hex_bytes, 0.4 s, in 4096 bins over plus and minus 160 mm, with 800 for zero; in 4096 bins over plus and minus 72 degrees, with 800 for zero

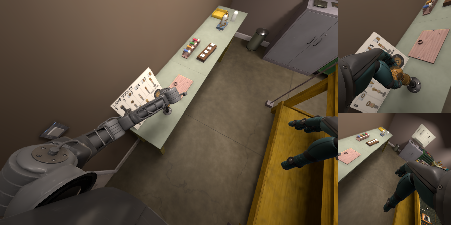R 300 280 49, 0 100 0, 57 0 82, 96, tips 15 -12 123, 21 106 124, 4 106 125, -13 107 122. L -16 694 431, -1 100 -1, 44 0 -90, 46, tips 15 -17 124, 24 -78 126, 6 -78 126, -10 -40 66. Base. Camera 1746, 0 91 43, 100 0 0

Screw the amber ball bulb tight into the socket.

8008008008008008000008008008008008008008008008008008008007E380080580580CC01B208147707E97F882E7F57F087E7E78007FF7E2800800800
